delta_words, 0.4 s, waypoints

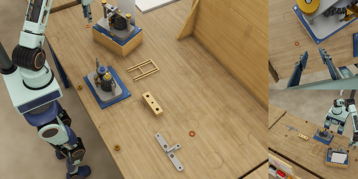R -287 1125 1360, -1 100 -2, 52 -1 -85, 47. Base. Camera 1301, 0 81 58, 100 0 0

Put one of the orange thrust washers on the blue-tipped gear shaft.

R left 31 down 111 away 105 cw 1
